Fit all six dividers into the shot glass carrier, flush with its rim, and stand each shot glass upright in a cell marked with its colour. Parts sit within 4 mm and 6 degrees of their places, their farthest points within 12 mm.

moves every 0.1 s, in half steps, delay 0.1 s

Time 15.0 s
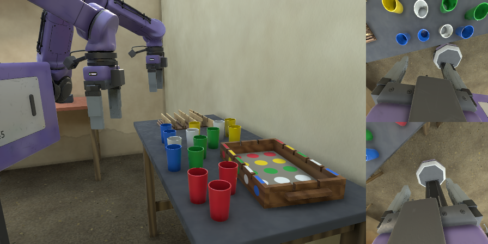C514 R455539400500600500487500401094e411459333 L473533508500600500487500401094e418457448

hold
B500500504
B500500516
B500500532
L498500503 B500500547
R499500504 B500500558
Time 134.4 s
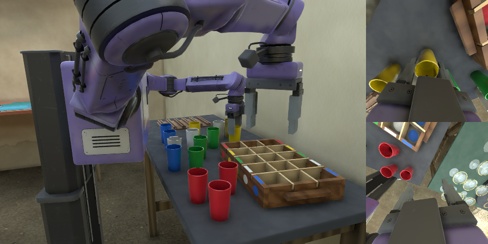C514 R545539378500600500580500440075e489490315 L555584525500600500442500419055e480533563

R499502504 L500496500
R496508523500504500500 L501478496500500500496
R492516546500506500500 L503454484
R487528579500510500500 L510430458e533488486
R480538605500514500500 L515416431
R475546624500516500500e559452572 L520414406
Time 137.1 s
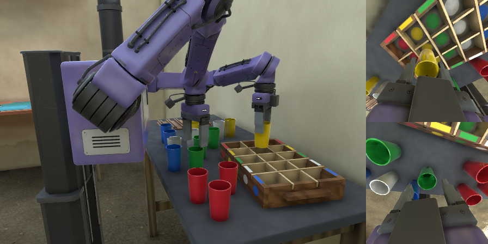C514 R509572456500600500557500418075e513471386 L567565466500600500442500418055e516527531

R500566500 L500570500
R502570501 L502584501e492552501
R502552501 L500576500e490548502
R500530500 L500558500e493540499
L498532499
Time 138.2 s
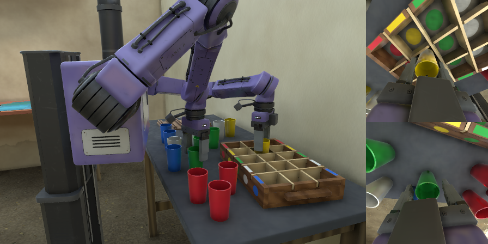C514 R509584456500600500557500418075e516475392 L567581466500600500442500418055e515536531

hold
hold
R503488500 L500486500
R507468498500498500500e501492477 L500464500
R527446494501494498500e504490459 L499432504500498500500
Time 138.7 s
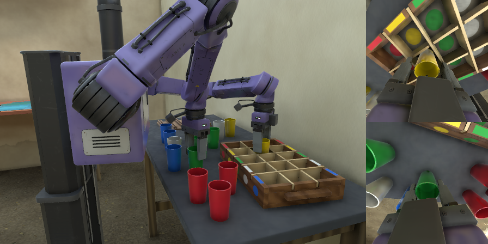C514 R509583456500600500557500418054e515475392 L567581466500600500442500419075e515537531

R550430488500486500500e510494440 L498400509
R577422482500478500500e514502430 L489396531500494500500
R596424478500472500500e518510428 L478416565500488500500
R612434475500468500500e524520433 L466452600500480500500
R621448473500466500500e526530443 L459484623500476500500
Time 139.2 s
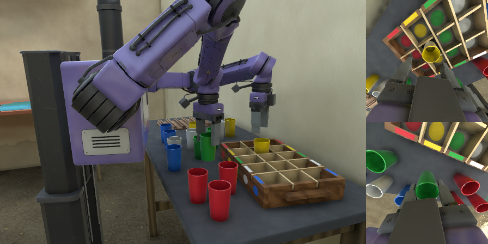C514 R522569453500600501567501425054e517474381 L566564472500600500445500416075e514527535

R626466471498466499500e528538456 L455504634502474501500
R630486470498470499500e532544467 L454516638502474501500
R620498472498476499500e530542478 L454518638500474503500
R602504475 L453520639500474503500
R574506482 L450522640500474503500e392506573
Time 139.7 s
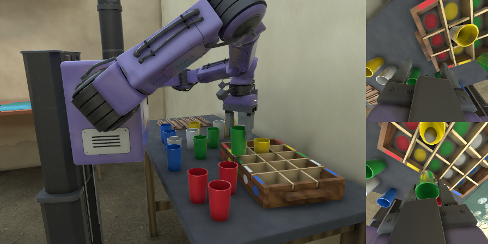C514 R546564448499600500581501441054e523481372 L557565498500600500461500408075e499526553

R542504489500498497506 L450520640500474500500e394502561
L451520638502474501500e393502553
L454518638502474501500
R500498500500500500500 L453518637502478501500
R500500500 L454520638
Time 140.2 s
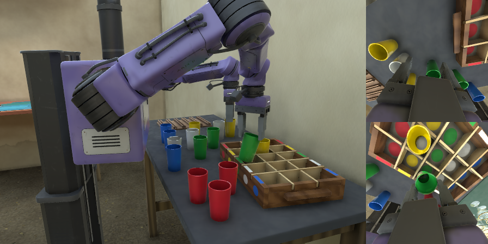C514 R553565446501600500582500442053e525484371 L548569525500600500478500403075e478526565

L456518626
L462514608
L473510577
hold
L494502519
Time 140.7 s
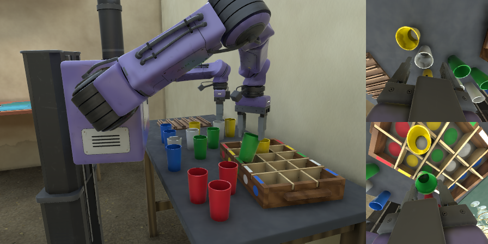C514 R553565446500600500582500442053e525484371 L541572547500600500482500402075e461523570

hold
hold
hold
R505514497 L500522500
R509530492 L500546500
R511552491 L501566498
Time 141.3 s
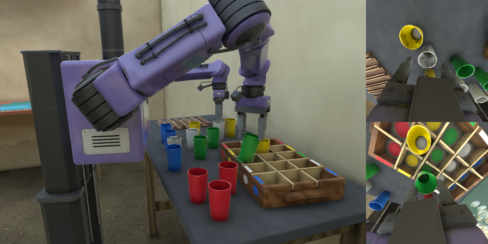C514 R553565446500600500582500442053e525485371 L540572549500600500482500402075e460523570

R507570492 L501570498
R500574494e518536507 L501552498
R491568495 L500530500
R486554495
R481544494495496503490
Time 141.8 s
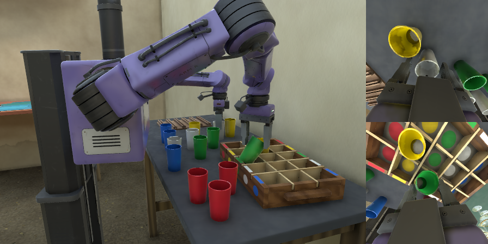C514 R557572445501600502581500441059e527488371 L541584548499600500482500402075e460524570

hold
hold
R477534493
hold
hold
hold
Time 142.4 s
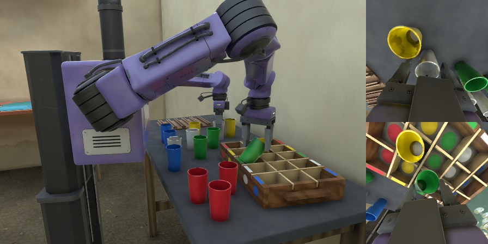C514 R557573446502600503580501440060e528489370 L541584549500600500482500402075e460524570

hold
hold
L497496497
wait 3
R489514498493494505520
R499500502493496505500
R518476510496504502500
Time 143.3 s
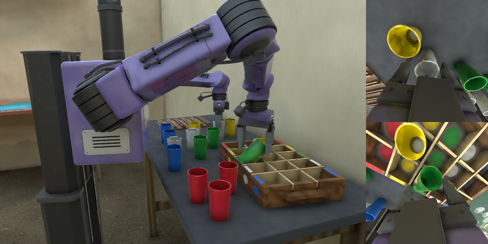C514 R556576445500600502581501441080e528490371 L540584548500600500482500402075e459524570

R518470513496514502500 L500498500
R511482509496526502500
R506490505496536502500
R503494503496542502500
R502498501496546505500e496492517
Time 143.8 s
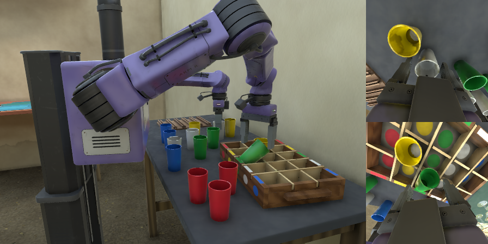C514 R558571447499600499572500431080e527488375 L540583548500600500482500402075e459524570

R502498501496548505500
R502498501496548505500
R500498503497548503500
R500498503499548504500
R502500501499548504500
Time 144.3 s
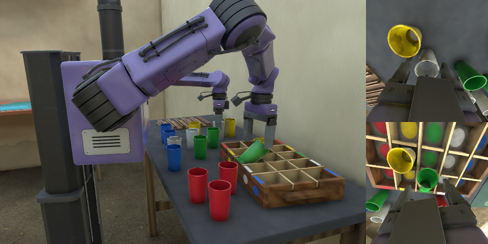C514 R558571448496600497546500411080e526486379 L540583548500600500482500402075e459524570

R500498503499546504500e498496509
R500500503499540504500
R500500503499532504500
R500500500500520503500
hold
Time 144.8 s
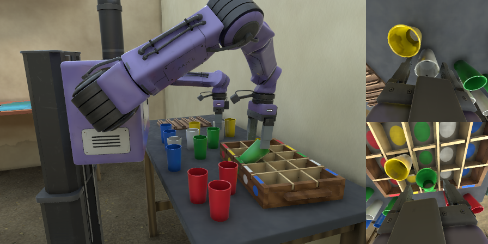C514 R559571448492600498520500402080e525485381 L540583548500600500482500402075e460524570

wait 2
R500500500
hold
R500500500499500502488
R500502500498500509500
R503506500497500516500
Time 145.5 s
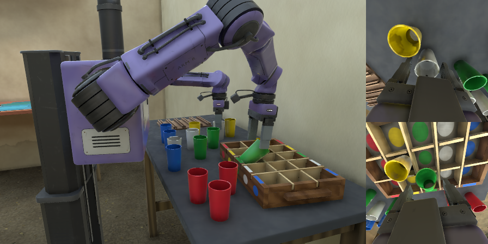C514 R559571448492600499517500401072e525484381 L540583548500600500482500402075e459524570

R507510501495500527500
R509512502494500537500
R509512502493500544500
R509514502493500547500
R504516501492500546500
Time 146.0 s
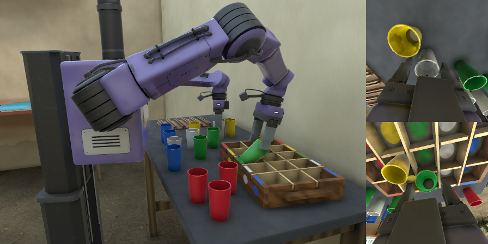C514 R560572448473596495517500401068e528492386 L540583548500600500482500402075e459524570

R498520499493500542500
R493522499495500533500
R490522496496500523500
hold
R494508498
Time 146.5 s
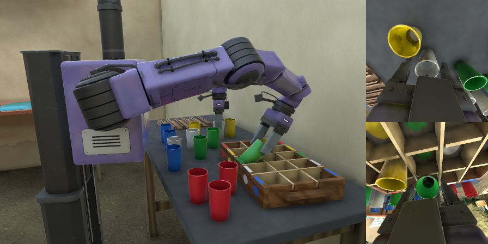C514 R560576449449585492516500401068e531507395 L540583548500600500482500402075e459524570

R497502500500500503500
hold
hold
hold
R498500499500500500480
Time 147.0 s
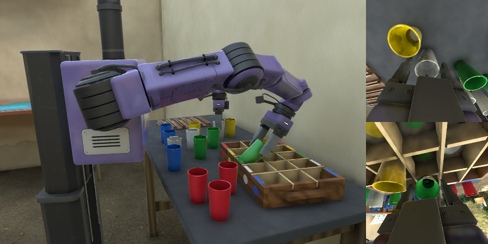C514 R559577448446584491516500401068e531509396 L540583548500600500482500402075e459524570

hold
hold
hold
R500498500
R503488500501498493500
R504476498503498484500
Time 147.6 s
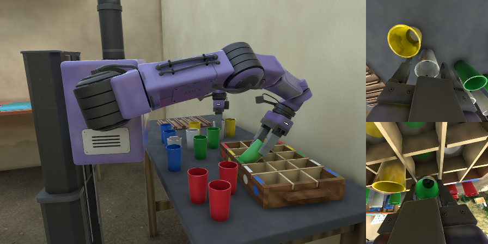C514 R559577448446584491516500401053e531508396 L540583548500600500482500402075e459524570

R501468498504500471500e496436459
R495468496506500463500
R491472495507500458500
R488474495508500457500
R488476495508500454500
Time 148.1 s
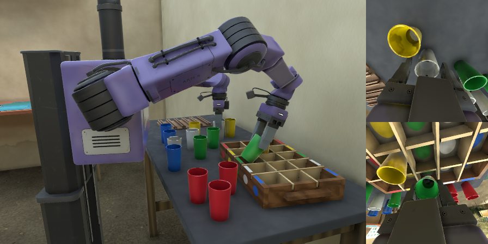C514 R559572448465594494517500401053e530497389 L540583548500600500482500402075e460524570

R487478497508500454500
R487482497508500454500
R486486495508500454500e461434466
R487490494508500454500
R488492495509498453500
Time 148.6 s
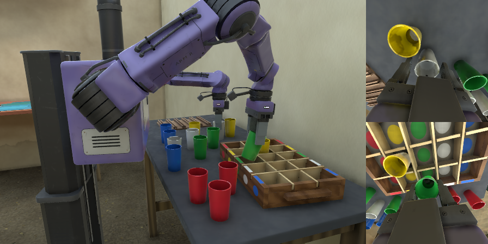C514 R556568447496600499516499401053e523481380 L540583548500600500482500402075e460524570

R488494495508498454500
R487494497508498457500
R489494498507500461500
R491494498505500470500e457460513
R494496498504500480500e472476508 L500500500
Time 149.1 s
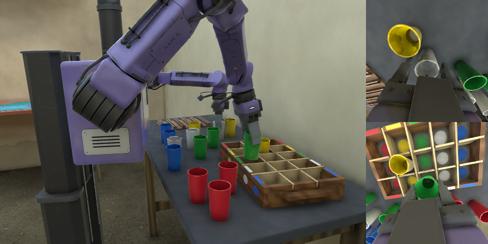C514 R554567446526596504517500401052e513469379 L540583548500600500482500402075e460524570

hold
hold
hold
hold
hold
R497516500
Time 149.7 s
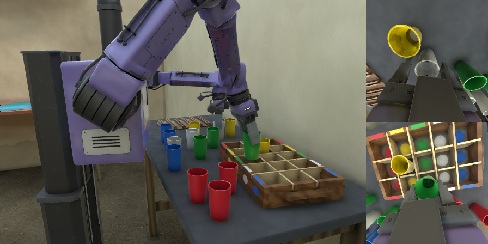C514 R554567446532594506517500401052e509466380 L540583548500600500482500402075e459524570

R494536500
R494558500
R494568500
R497562500
R497548500e513516525
